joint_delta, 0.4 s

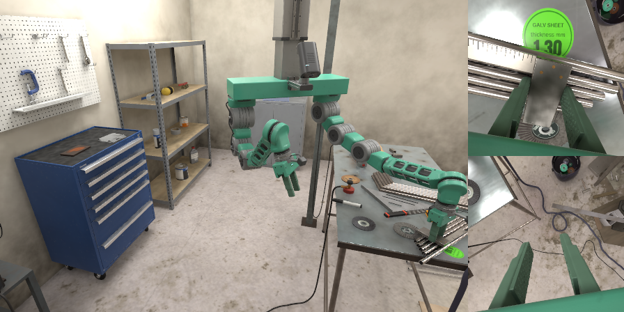R joints -2 1 74 60 127 159 77, 526 -153 225, 27 26 -93, 70 -71 0, 40. L joints 14 56 9 32 141 117 144, 663 399 23, 3 1 -100, 29 -96 0, 44. Torso joints 279. Base. Camera 1352 -546 774, -90 18 -40, 20 98 -1

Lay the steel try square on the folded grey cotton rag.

R500501499500501499501500 L499501537505463565464490 B500500500
